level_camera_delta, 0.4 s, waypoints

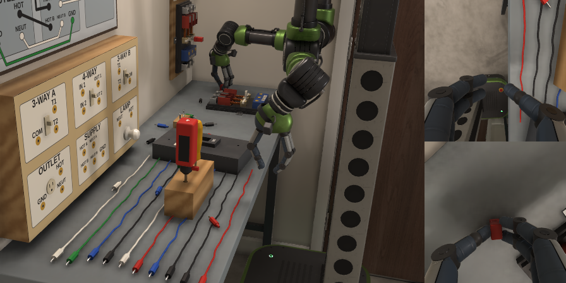R 66 605 2101, 16 98 9, 66 -4 -75, 9, tips 0 -12 143, 12 14 146, -12 13 146. L 161 540 1190, -1 100 -5, -93 1 38, 25, tips 0 21 146, 12 -20 147, -12 -21 147. Base. Camera 1492, 1 38 93, 100 -4 0

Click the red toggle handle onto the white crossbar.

R500473500500500500491t500531481i500473486m500472485 L500500500500500500501t500501500i500500500m500500500 B500500500
